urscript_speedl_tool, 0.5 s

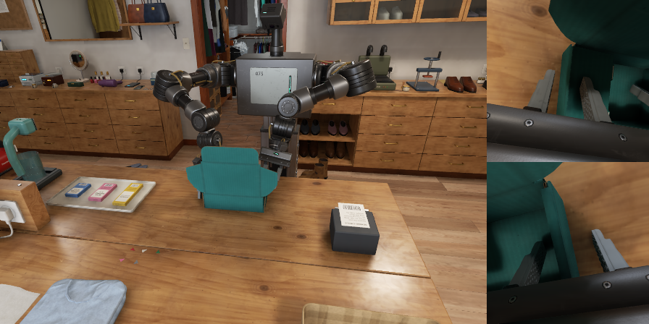R -149 622 932, -5 92 -40, -98 3 18, 64. L 70 551 893, -29 84 -45, -95 -18 27, 36. Base. Camera 638, -2 46 89, 100 3 0

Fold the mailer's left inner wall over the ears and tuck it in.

speedl(in_tool([0.000, 0.000, 0.000, 0.00, 0.00, 0.00]), a=5) # right
rq_move(107) # right
speedl(in_tool([-0.001, 0.019, 0.014, 0.10, 0.02, 0.00]), a=5) # left
rq_move(158) # left
set_base([0.000, 0.000, 0.000])
